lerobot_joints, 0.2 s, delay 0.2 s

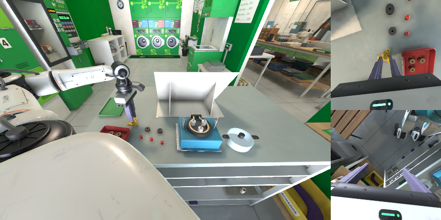R joints -27 125 50 99 -56 101 -145, 397 -333 1139, 0 0 -100, 0 100 0, 128. L joints 85 104 -86 114 -89 89 -42, 292 518 908, 0 0 -100, -78 -63 0, 25. Torso joints 341. Base. Head 48 39. Camera 127 64 1322, 52 58 -63, 74 -67 0
{"right_j1.pos": -26.8, "right_j2.pos": 124.9, "right_j3.pos": 50.0, "right_j4.pos": 98.9, "right_j5.pos": -56.0, "right_j6.pos": 100.8, "right_j7.pos": -145.1, "right_grip.pos": 100, "left_j1.pos": 84.8, "left_j2.pos": 104.4, "left_j3.pos": -85.7, "left_j4.pos": 113.6, "left_j5.pos": -89.0, "left_j6.pos": 88.8, "left_j7.pos": -42.0, "left_grip.pos": 19, "t1.pos": 341.3, "forward.pos": 0.0, "left.pos": 0.0, "turn_left.pos": 0.0, "pan.pos": 47.9, "tilt.pos": 38.9}

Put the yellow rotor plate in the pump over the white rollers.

{"right_j1.pos": -26.8, "right_j2.pos": 125.0, "right_j3.pos": 50.0, "right_j4.pos": 98.9, "right_j5.pos": -56.0, "right_j6.pos": 100.8, "right_j7.pos": -145.1, "right_grip.pos": 100, "left_j1.pos": 84.2, "left_j2.pos": 104.5, "left_j3.pos": -86.4, "left_j4.pos": 113.3, "left_j5.pos": -89.4, "left_j6.pos": 87.6, "left_j7.pos": -42.9, "left_grip.pos": 19, "t1.pos": 341.3, "forward.pos": 0.0, "left.pos": -0.1, "turn_left.pos": 0.0, "pan.pos": 47.9, "tilt.pos": 38.9}
